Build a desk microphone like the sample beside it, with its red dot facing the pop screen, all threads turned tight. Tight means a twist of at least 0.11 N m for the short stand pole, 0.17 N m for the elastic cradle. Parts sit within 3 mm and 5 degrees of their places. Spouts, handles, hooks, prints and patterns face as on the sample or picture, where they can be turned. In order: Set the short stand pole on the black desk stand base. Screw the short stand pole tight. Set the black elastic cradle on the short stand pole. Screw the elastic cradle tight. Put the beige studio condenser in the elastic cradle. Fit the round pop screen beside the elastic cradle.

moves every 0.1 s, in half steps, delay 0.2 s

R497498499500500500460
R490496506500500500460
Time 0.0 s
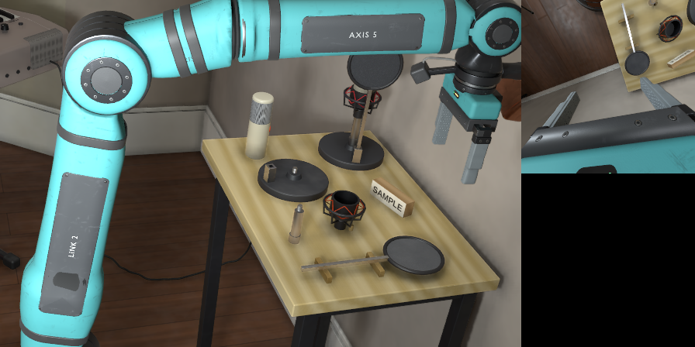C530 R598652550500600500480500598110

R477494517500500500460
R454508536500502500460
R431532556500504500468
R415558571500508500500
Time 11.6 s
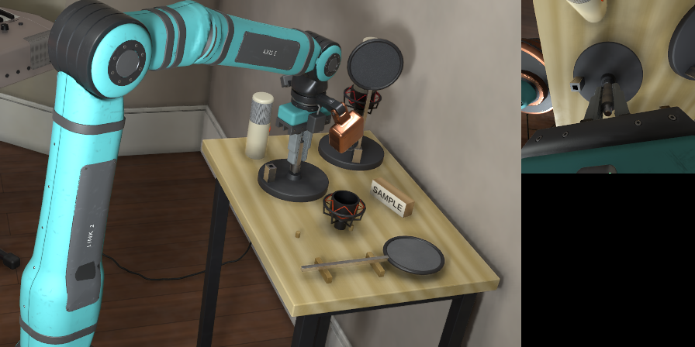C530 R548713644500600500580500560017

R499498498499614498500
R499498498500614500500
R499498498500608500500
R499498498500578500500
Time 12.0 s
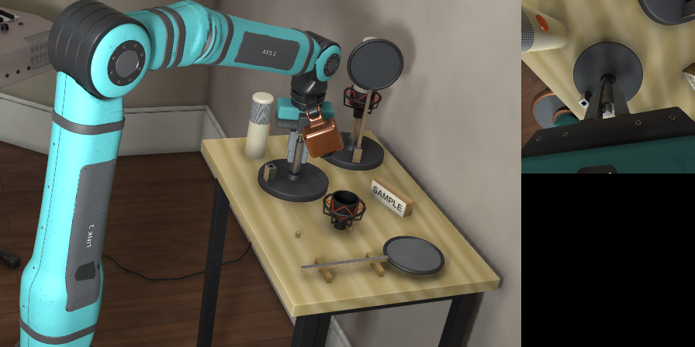C530 R548713644500600500600500498017

R499498498500534500510
R499498498500466500500
R499498498500410500500
R499496498500374500500
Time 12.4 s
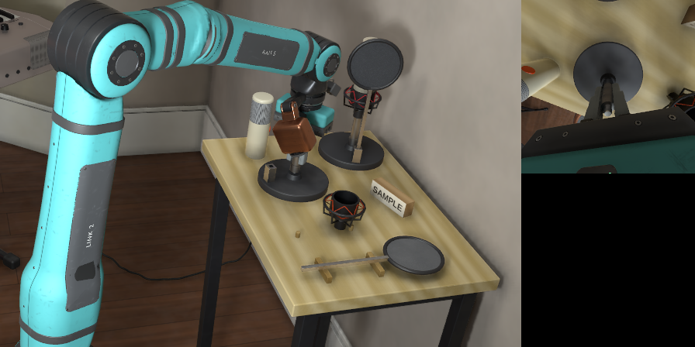C530 R548713644500600500588500452017

R499496498500360500500
R499496498499356498500
R499498498499356498500
R499498498502356499500
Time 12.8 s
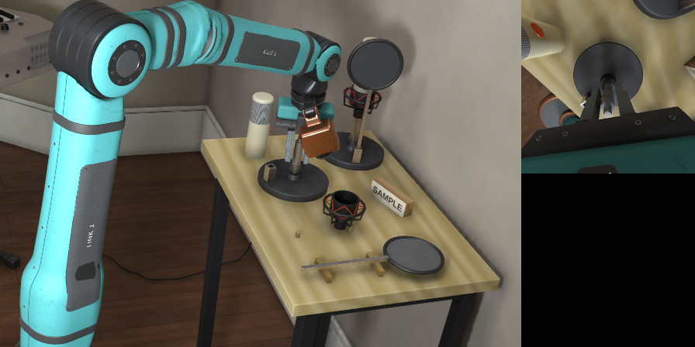C530 R548713644499600500600501509027

R499498498500356500500
R499496498500356500500
R499496498500364500500
R498496497502404499500
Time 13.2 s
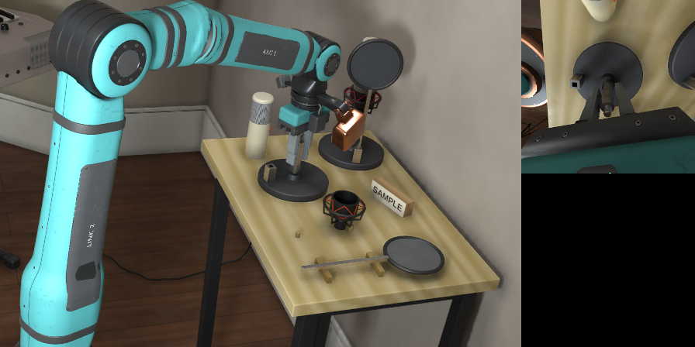C530 R548713645500600500560500580027

R498498497502456499473
R498498497502530499500
R499498498500588500500
R499498498500628500500
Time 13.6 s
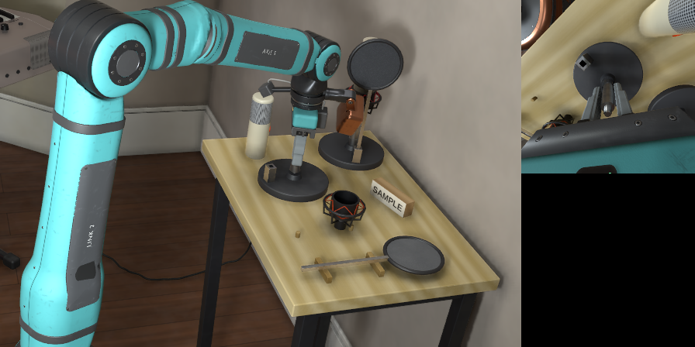C530 R548713644500600500502500600018

R499498498500642500500
R499498498500644500500
R499498498500644500500
R499498498500644500500
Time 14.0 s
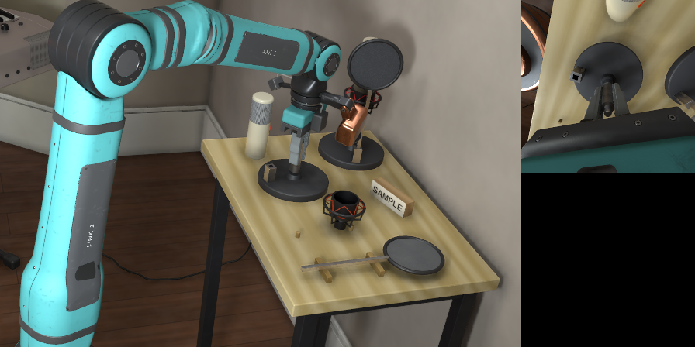C530 R548713644500600500549500587017

R499498498500644500500
R499498498500642500500
R499498498500636500500
R499498498500596500500
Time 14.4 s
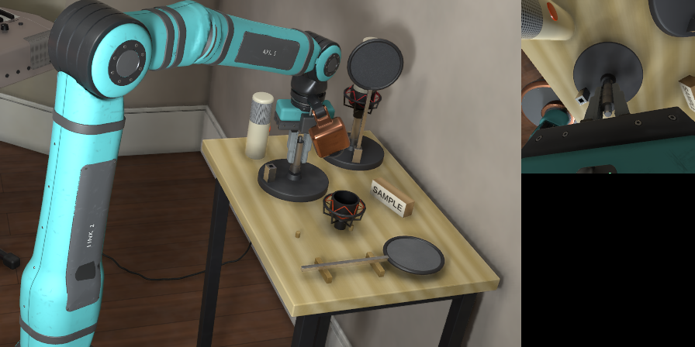C530 R548713644500600500598500521017

R499498498500544500510
R499498498500470500500
R499496498500412500500
R499496498500374500500
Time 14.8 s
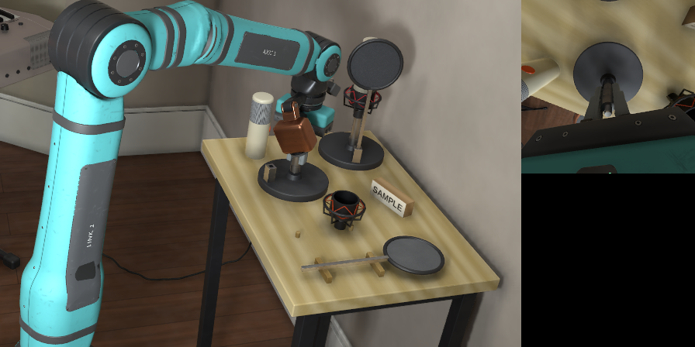C530 R548713644500600500588500453017

R499496498502360499500
R499498498502356499500
R498498497502356499500
R498498497500356500500
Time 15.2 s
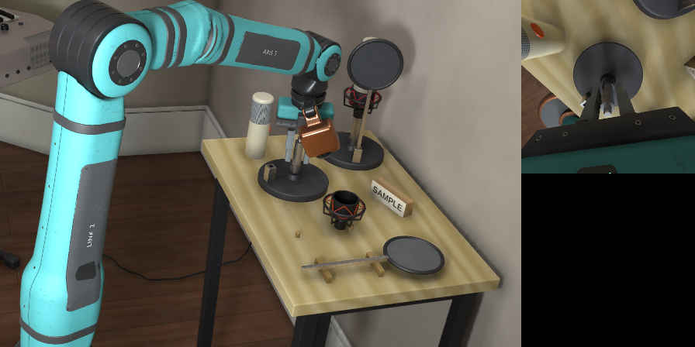C530 R548713645500600500600501509027

R499496498500356500500
R499496498500356500500
R499496498502364499500
R498498497502404499500
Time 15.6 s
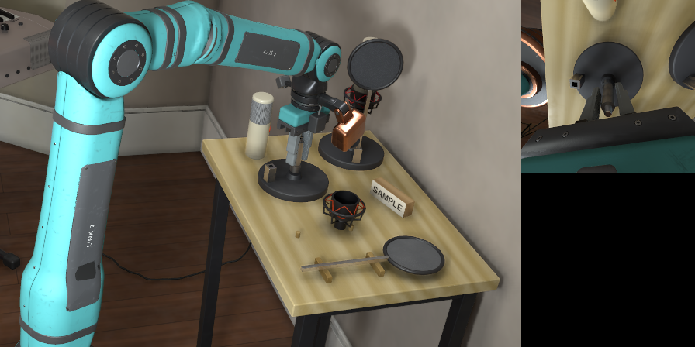C530 R548713644500600500560501580027

R499498498502448499500
hold
hold
hold
